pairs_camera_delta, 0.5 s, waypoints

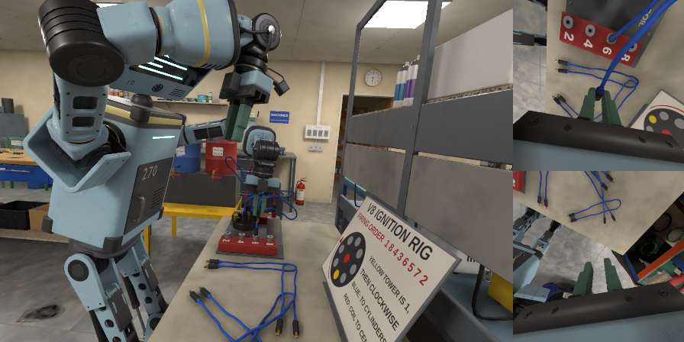R -48 -73 512, -25 97 -1, 64 16 -75, 21. L 6 139 844, -13 99 7, 99 13 4, 13. Base. Camera 455, 5 -99 -16

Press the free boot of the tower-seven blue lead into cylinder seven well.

R: position x=+0 y=+0 z=+0 | L: position x=+39 y=-66 z=+31 rotation rx=+4.8 ry=-32.6 rz=+5.6 grip=-13 | base forward=+0 left=+0 turn_left=+0.0
